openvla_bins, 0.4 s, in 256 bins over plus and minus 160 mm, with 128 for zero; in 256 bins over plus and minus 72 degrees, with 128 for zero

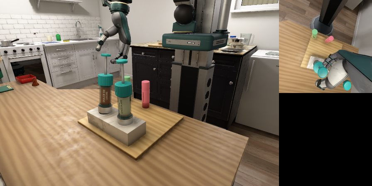R -113 -135 570, -61 79 -3, 69 55 48, 49, tips 15 14 125, 24 79 125, 7 78 125. Base. Camera 365, -2 -92 -38

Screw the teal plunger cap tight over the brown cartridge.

128 128 128 128 128 128 95 128 132 128 128 123 128 128 122 128 128 128 128
